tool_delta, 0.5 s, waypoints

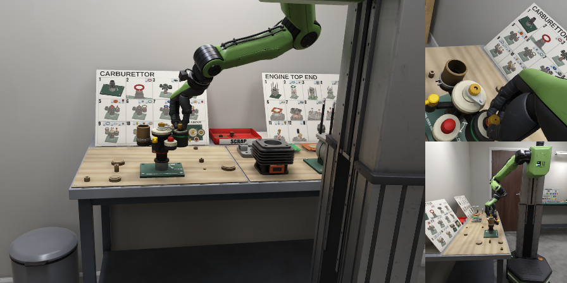R -85 269 1124, 0 100 -1, -63 1 78, 8, tips 13 35 124, 24 59 125, 6 57 124, -10 40 63. Base. Camera 414, 1 27 96, 100 -4 0

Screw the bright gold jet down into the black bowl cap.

R501502500503503611492t503513496i498493498m499497498r500500496 B500500500
